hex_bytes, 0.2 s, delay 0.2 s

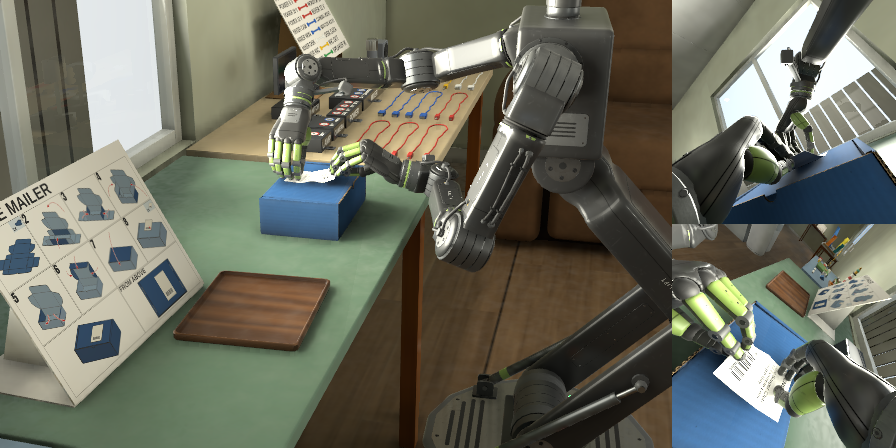R -88 633 1892, 0 100 0, -25 0 -97, 16, tips 16 35 122, 21 67 124, 4 66 124, -12 70 121, -27 72 109. L -2 621 1873, -90 41 18, 42 91 3, 0, tips 16 -41 124, 21 -51 126, 4 -54 125, -13 -51 121, -27 -49 109. Base. Camera 727, 0 37 93, 100 1 0

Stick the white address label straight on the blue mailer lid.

8037F97FE800800800A8A8007E88127FA81280F802809811800800800800800800800800800800800800FFD800800800800800800800800800800800800800800800800800800
